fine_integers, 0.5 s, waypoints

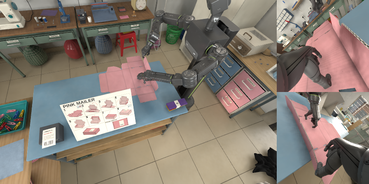R 463 -169 903, 0 -1 -100, 89 45 0, 25, tips 13 14 91, 13 65 91, 5 36 62, -8 34 56, -18 33 50. L 565 40 832, -1 0 -100, -25 97 1, 38, tips 13 -5 96, 13 -74 97, 6 -37 62, -9 -34 56, -18 -33 50. Base. Camera 870 713 1777, -21 -50 -84, -95 30 6
46296,-16891,90297,16487,26684,-82,2464,1299,1365,9064,1318,6545,9147,548,3632,6244,-833,3392,5570,-1793,3314,5017,56453,4032,83219,3965,-31093,-77,3810,1279,-476,9579,1287,-7438,9670,553,-3653,6238,-873,-3352,5563,-1837,-3278,5009,0,0,0

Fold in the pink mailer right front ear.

46265,-16895,90323,16492,26690,-80,2443,1303,1357,9064,1281,6556,9145,550,3628,6269,-835,3394,5577,-1758,3340,4990,56502,4051,82285,3989,-31102,-87,3849,1223,-389,9634,1288,-7435,9674,555,-3665,6184,-878,-3349,5560,-1813,-3273,5008,-1,-9,-5
